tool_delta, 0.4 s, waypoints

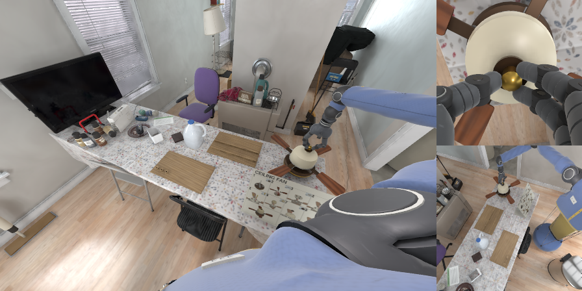R 604 709 672, 0 100 -1, -79 0 61, 13, tips 0 -19 175, 15 17 177, -15 15 177. Base. Head -23 46. Camera 1698, 0 72 69, 100 1 0

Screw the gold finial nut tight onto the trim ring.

R502501500500500588488t500518492i500486495m500489495 B500500500 E501500
